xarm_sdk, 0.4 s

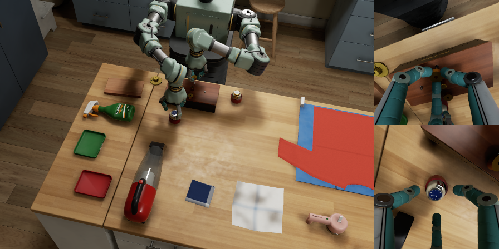R 602 -15 82, 0 0 -100, -1 100 0, 67, tips 0 -42 147, 36 20 147, -36 21 147. L 404 31 107, -1 0 -100, -19 98 0, 18, tips 0 16 146, 15 -9 146, -15 -9 146. Base. Camera 1658 226 1439, -59 -10 -80, -22 98 3
right.set_servo_cartesian([602.4, -15.3, 82.2, 179.8, 0.0, -179.7])
right.set_gripper_position(403)
right.move_thumb(0.0, -41.8, 146.6)
right.move_index(36.3, 20.4, 146.9)
right.move_middle(-36.1, 20.8, 146.8)
left.set_servo_cartesian([403.9, 30.6, 107.2, 179.9, -0.3, -169.0])
left.set_gripper_position(108)
left.move_thumb(0.0, 16.0, 146.3)
left.move_index(15.0, -8.5, 146.3)
left.move_middle(-15.4, -9.0, 145.6)
base.move(0.0, 0.0, 0.0)

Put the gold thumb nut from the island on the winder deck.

right.set_servo_cartesian([600.8, -16.2, 73.3, 179.8, 0.0, -179.7])
right.set_gripper_position(407)
right.move_thumb(0.0, -41.8, 146.3)
right.move_index(36.8, 21.0, 146.8)
right.move_middle(-36.1, 21.2, 146.7)
left.set_servo_cartesian([405.2, 31.6, 102.0, 180.0, 0.2, -169.0])
left.set_gripper_position(21)
left.move_thumb(0.0, 2.2, 139.4)
left.move_index(-2.6, 2.2, 135.4)
left.move_middle(1.6, 0.0, 136.0)
base.move(0.0, 0.1, 0.0)
